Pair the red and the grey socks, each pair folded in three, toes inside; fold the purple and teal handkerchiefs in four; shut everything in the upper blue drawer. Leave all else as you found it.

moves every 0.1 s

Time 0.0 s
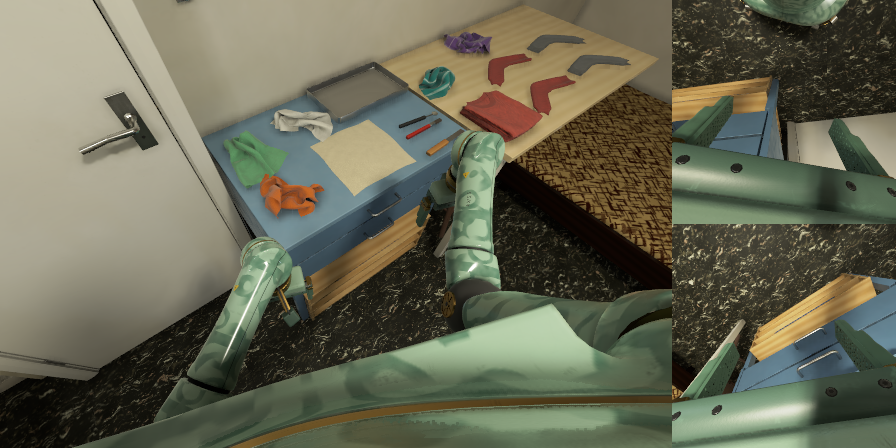C557 R568650350501600500403501474110e553607280 L470670303500600500404500474110e449612235 E485557

hold
E490498
E466493
E434487
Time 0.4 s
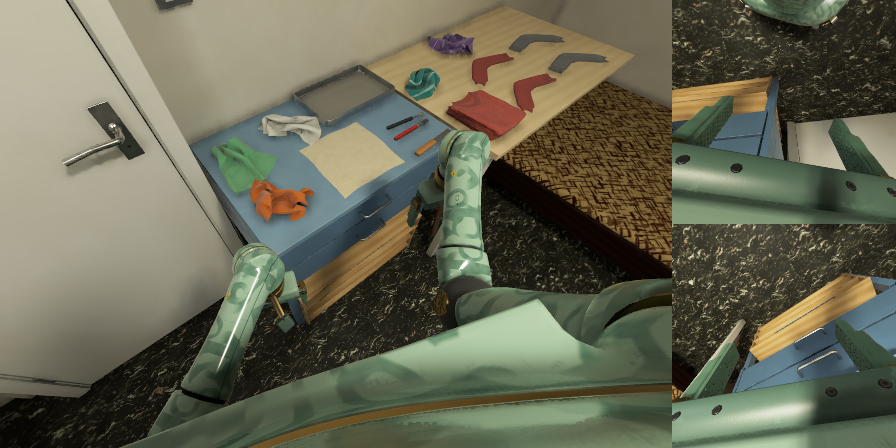C556 R559651355501600500406501467110e549608283 L465671301500600500406500466110e448612230 E480556

E402481
E381477
E376476
E387478
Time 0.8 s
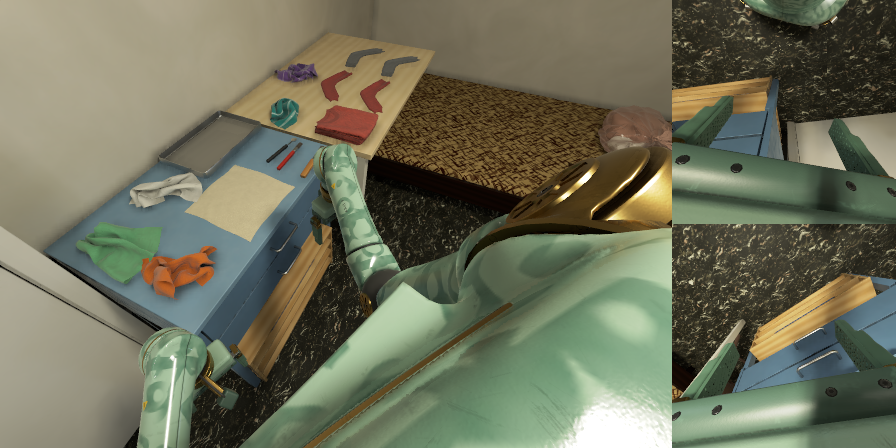C550 R493653366500600501433501426110e519610299 L436673274500600500433500425110e455614204 E452551

E413483
E448489
hold
hold
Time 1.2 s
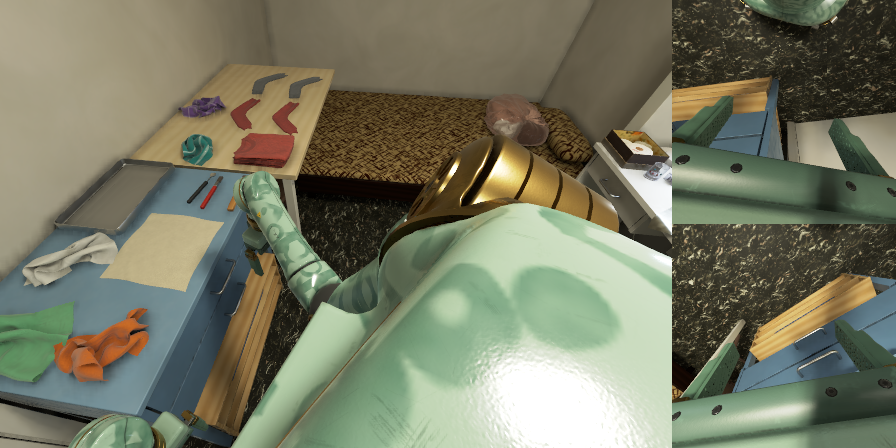C547 R461654360500600501452501412110e502611300 L428674257500600500453500412110e463615193 E438548

hold
hold
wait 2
R502495498 L498497498502497501500
R503491495500500501500 L495494495504494501496
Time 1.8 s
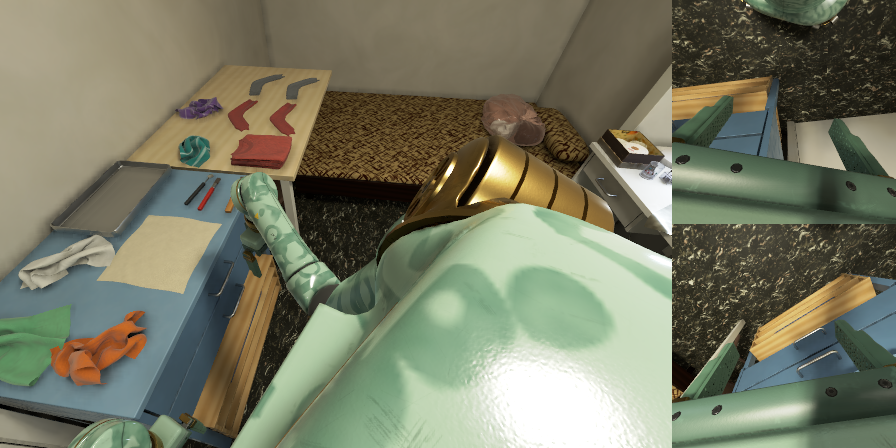C547 R461653359500600501452501412110e502611300 L427673256499600501455500411110e464615192 E438548

R504488494 L494492493505492501500
R505487494501500501500 L493492492506490502497
R505487494 L493491493506490502500
R505486492500500501500 L492491492507490502497
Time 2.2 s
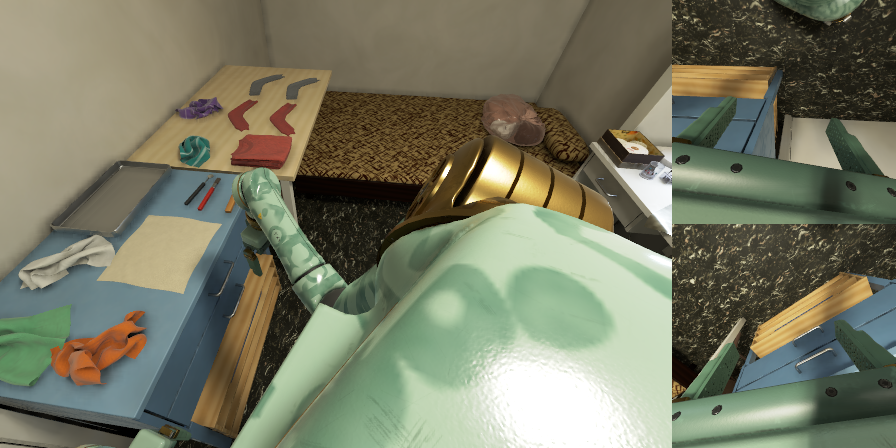C547 R463647357498600502452501412110e505612299 L424669253496600509467507406103e466617187 E438548

R505485492500500501500 L491490491507489502500
R505484492500500501500 L491489490507488502496
R507483492500500501500e520502512 L490488490508487503500
R506482493501500502500e528501521 L489488490508487503497
